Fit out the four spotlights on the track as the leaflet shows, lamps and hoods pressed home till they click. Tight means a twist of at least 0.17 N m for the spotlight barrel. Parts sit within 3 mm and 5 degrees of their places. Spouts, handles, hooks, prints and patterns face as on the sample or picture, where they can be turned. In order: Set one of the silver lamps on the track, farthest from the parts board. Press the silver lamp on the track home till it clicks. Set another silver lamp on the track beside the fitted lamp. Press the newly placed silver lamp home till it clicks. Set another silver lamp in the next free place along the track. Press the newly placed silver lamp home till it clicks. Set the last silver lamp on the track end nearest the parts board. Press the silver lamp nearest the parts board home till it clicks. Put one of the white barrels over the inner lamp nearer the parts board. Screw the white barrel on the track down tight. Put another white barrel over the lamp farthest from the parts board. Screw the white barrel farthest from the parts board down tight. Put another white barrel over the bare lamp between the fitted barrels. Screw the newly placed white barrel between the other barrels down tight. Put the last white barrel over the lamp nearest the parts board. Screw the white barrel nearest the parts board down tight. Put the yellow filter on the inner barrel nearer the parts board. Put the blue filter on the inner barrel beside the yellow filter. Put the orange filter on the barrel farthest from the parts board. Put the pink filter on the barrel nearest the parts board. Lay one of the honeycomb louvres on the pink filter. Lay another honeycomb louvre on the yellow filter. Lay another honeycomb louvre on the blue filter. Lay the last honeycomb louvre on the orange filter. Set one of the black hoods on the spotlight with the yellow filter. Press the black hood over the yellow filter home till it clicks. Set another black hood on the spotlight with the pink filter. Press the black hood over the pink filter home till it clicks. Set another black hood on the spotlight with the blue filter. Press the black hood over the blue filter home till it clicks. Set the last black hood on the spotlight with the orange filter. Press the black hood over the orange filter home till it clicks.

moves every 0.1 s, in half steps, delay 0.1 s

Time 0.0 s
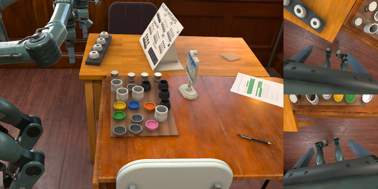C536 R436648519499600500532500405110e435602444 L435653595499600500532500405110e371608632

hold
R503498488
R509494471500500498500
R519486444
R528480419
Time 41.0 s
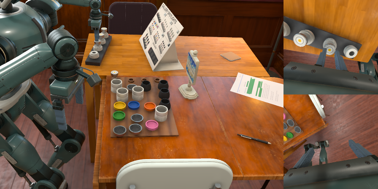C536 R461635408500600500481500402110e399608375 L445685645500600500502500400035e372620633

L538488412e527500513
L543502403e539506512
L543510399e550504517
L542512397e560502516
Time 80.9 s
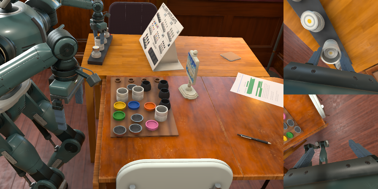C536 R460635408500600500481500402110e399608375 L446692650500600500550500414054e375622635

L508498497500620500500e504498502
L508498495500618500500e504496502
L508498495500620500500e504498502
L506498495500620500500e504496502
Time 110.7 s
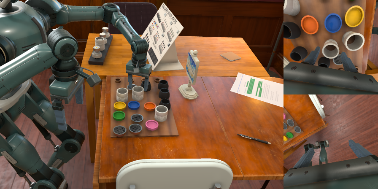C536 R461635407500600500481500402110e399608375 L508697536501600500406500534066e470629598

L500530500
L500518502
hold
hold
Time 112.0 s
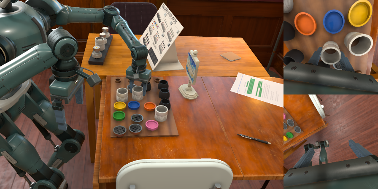C536 R461635407500600500481500402110e399608375 L508702536501600500406500534053e470631598

L500450500500500502500e501472506
L500428502
L496424518500496500500
L486436546500486500500
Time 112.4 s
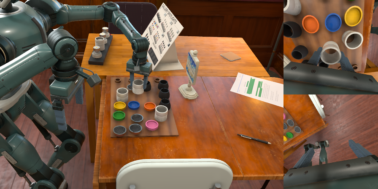C536 R461635407500600500480500402110e399608375 L508689537500600500406500533053e469625600

L479456574500476500500
L473478591500468502500
L472490601500464502500
L470496603500462500500
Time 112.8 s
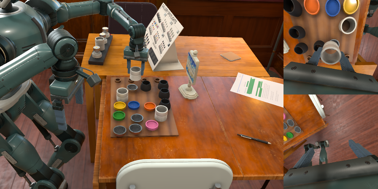C536 R461635407500600500481500402110e399608375 L503683555500600500401500512053e459622615

L470496605500460500500
L470496605500460500500
L470494605500462502500
L470494603500462502500
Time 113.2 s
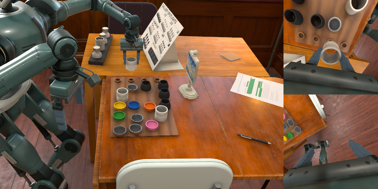C536 R461635407500600500481500402110e399608375 L496682577500600500401500484053e442622628

L472494603500462500500
L472496603502462500500
L470496603502462500500
L470496605500462500500
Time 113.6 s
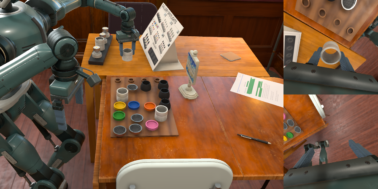C536 R461635407500600500480500402110e399608375 L490681598500600500410500457053e426621636

L470494605500462500500
L470494605500462500500e435498514
Re502504500 L470494605502460500500e441504510
L470494605502462502500
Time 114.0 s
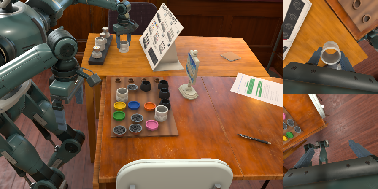C536 R461635407500600500481500402110e399609375 L484680620500600500425500434053e412620639

L470494605500462500500
L470496603500462500500
L470496603502462500500
L470494603502462500500
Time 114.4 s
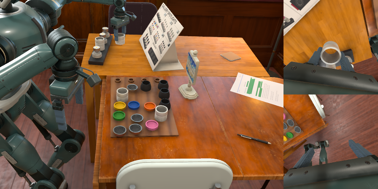C536 R461635407500600500480500402110e399609375 L477679642500600500446500416053e403620639

L470494603500462500500e482502502
Re496492500 L470494603500462500500e492506501
L470496603502462500500e500504500
L470496603502462500500e508500499
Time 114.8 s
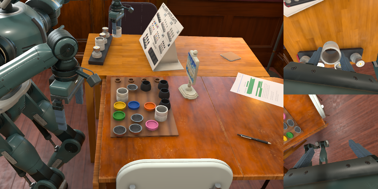C536 R461635408500600500481500402110e399608375 L471677664500600499472499404053e401620639

L470496603502462500500e518500500
L470496603502462500500
L472496601502462500500
L473496599502464500500
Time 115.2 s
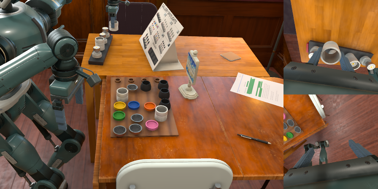C536 R461635407500600500481500402110e399608375 L464677686500600499500499400053e406620639

L478498584502470502500
L484498562502478502500
L491498537502486502500
L496500516
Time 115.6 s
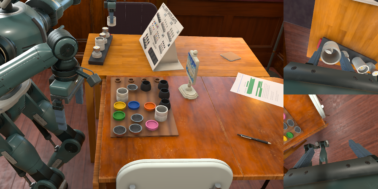C536 R461635407500600500481500402110e399608375 L461676699500600500517500401053e418620638

hold
L500500500
hold
L494500497500500498500
L477504494
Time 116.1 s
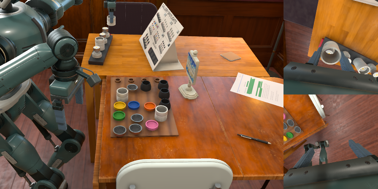C536 R461635407500600500480500402110e399608375 L460676700499600500517500402053e417620638

L461508492
L457512492
L465514491
L475514494
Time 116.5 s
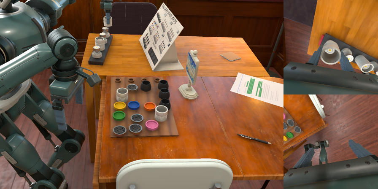C536 R461635407500600500481500402110e399608375 L453678698500600500518500402053e405620639

L488516497
L496518498
L500522500
L500524502
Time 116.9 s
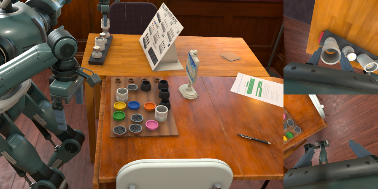C536 R461635407500600500481500402110e399608375 L451682697500600500517500402053e404620639

L500528502
L500530500
L502528500
L502520500
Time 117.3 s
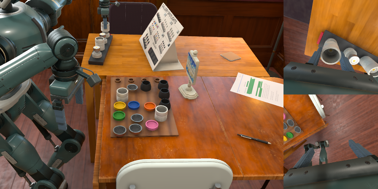C536 R461635407500600500481500402110e399608375 L450688698500600500518500402053e405621639

L500516500
L498514500
L500510500
L502504498500500500500
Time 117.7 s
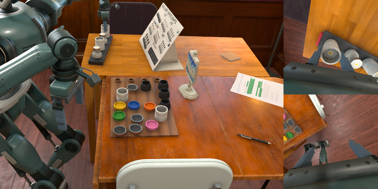C536 R461635407500600500481500402110e399608375 L450691698501600500518500402054e406621639

hold
hold
L502506500
L502506500500508500500
L502506500500540500500
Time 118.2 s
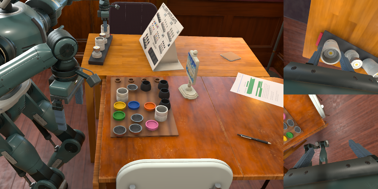C536 R460635407500600500480500402110e399608375 L450691698501600500516500401053e406622639

L502506500500578502500e498508498
L502506498500598502500
L502506498500602502500
L502506498500602502500
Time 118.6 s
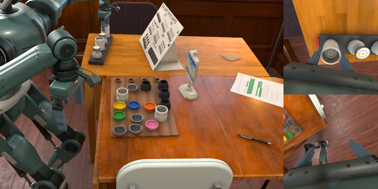C536 R461635407500600500481500402110e399608375 L450691698501600500457500410053e406623639

L502506498502602502500
L502506498502602502500
L502506498502602502500
L502504498502602502500
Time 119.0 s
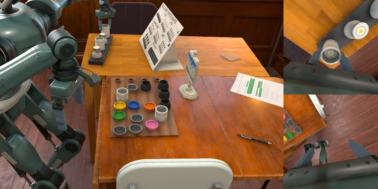C536 R461635407500600500481500402110e399608375 L451691698501600499408501461053e406623639

L502504498502602502500
L502504498502602502500
L500504498502596502500
L500504498500562502500
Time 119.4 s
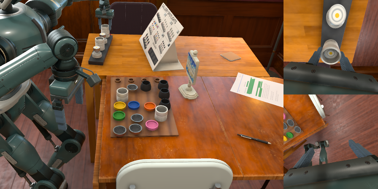C536 R461635407500600500481500402110e399608375 L451691698501600500405501530053e406623639

L500504498500526502500
hold
hold
L500504498500454502510
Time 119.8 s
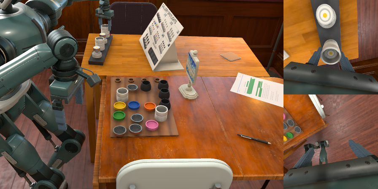C536 R461635407500600500481500402110e399608375 L451691698501600499409501541053e406623639

L500504498500408502508
L500504498500386500500e498504498
L500502500500384500500
L500500500500384500500
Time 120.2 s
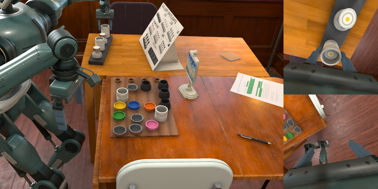C536 R461635407500600500481500402110e399608375 L451692698501600500405501470061e406623639

L500500500500384500500
L500500500500384498500
L498500500500384498500
L500500500500384498500
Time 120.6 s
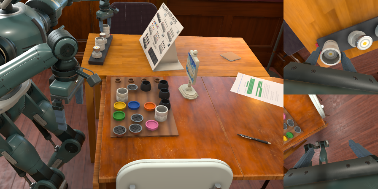C536 R461635407500600500481500402110e399608375 L451692698501600500458500409061e406622639

L500500500500384500500
L500500498500384500500
L500500498500384498500
Re502500500 L500500500500384498500e498504500
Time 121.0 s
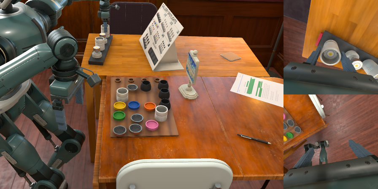C536 R461635407500600500480500402110e399608375 L451692697500600500539500408061e406621639

L500500500500384498500
L502500500500382498500
L498502500500384498500
L500500500500384498500
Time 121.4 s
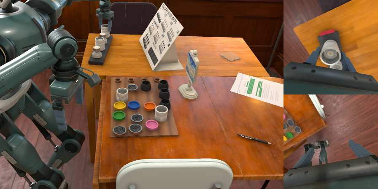C536 R461635407500600500480500402110e399608375 L451692698501600500594499467061e406622639

L500500500498384498500
L502500500500384498500
L500500500500384500500
L500500500500384500500
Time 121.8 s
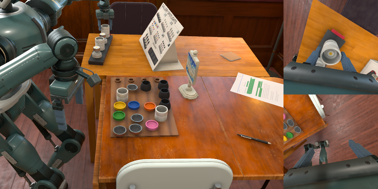C536 R461635407500600500480500402110e399608375 L451692698500600500588500548061e407621639

L500500500500384498500
L500500500500384498500e498502500
L500500500500384498500
L500500500500384498500
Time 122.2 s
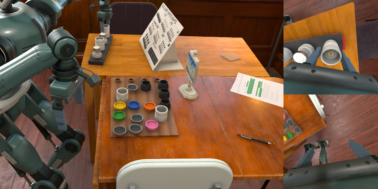C536 R461635407500600500481500402110e399609375 L451692698500600500524500597061e407621639

L500500500500384498497
L500500500500384500496
L500500500500400500500
L500502500500478500497
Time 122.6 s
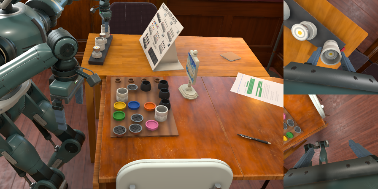C536 R461635407500600500481500402110e399609375 L451692698500600500447500585057e407620639

L500500500500562500500
L502500498500606502497
Re502500500 L502500498500616502500e496508500
L502500498500616502500
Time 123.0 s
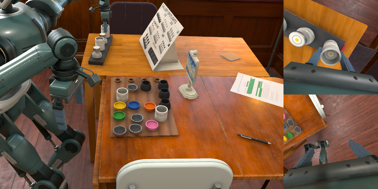C536 R461635408500600500481500402110e399609375 L450692698500600500503500600054e407621639

L502500498500618500500
L502500498500618500500
L502500498500616502500
L502500498500616502500
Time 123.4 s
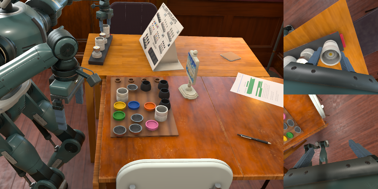C536 R461635408500600500480500402110e399609375 L451692698500600500576500565054e407621639

L502498498500618502500
L500498498500616500500
L500498498500616500500
L500498500500616502500
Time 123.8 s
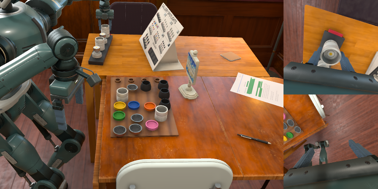C536 R461635408500600500480500402110e399609375 L451692698500600500599499487054e406621639

L500498500500616502500e500506498
Re498494500 L502498500500616502500
L502498500500616502500
L502498498500614502500e500504498
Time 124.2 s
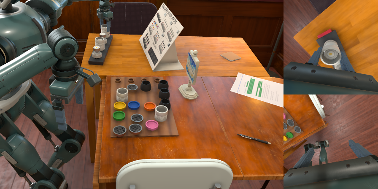C536 R461635408500600500481500402110e399608375 L451692698501600500557499418054e407621639

L500498500500614502500
L500498500500616502500
L502498500502616502500
L502498498502616502500
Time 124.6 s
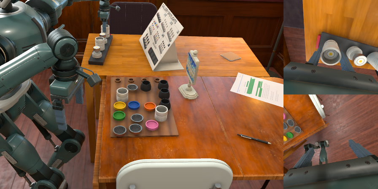C536 R461635408500600500481500402110e399608375 L451692698500600499478500402054e407622639

L502498498502616500500
L502496498500616500500
L502496498500616502500
L502496498502616502500
